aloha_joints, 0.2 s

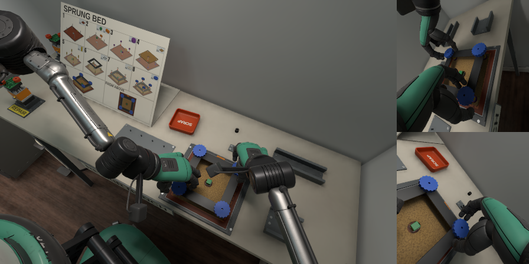R joints 101 58 -98 107 82 -49 15, 534 -156 56, 0 -1 -100, 80 60 0, 49, tips 15 15 124, 24 79 125, 7 79 125, -10 40 66, -22 39 60. L joints 112 26 -106 125 59 -62 78, 383 -64 56, 0 0 -100, -84 55 0, 50, tips 15 -14 124, 24 -79 125, 6 -79 125, -10 -40 66, -21 -39 59. Torso joints 252. Base. Camera 257 -211 603, 45 34 -83, 65 -76 4
[1.948, 0.457, -1.844, 2.189, 1.023, -1.086, 1.354, 0.52, 0.015, -0.014, 0.124, 0.024, -0.079, 0.125, 0.006, -0.079, 0.125, -0.010, -0.040, 0.066, -0.021, -0.039, 0.059, 1.770, 1.019, -1.719, 1.869, 1.426, -0.858, 0.264, 0.51, 0.015, 0.015, 0.124, 0.024, 0.079, 0.125, 0.007, 0.079, 0.125, -0.010, 0.040, 0.066, -0.022, 0.039, 0.060, 0.252, 0.000, 0.000, 0.000]

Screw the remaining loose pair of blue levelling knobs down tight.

[1.964, 0.326, -1.823, 2.156, 1.041, -1.353, 1.742, 0.51, 0.015, -0.014, 0.124, 0.024, -0.079, 0.125, 0.006, -0.079, 0.125, -0.010, -0.040, 0.066, -0.021, -0.039, 0.059, 1.718, 0.989, -1.646, 1.718, 1.799, -0.903, -0.370, 0.51, 0.015, 0.015, 0.124, 0.024, 0.080, 0.125, 0.007, 0.079, 0.126, -0.010, 0.040, 0.066, -0.022, 0.039, 0.060, 0.249, 0.000, 0.000, 0.000]
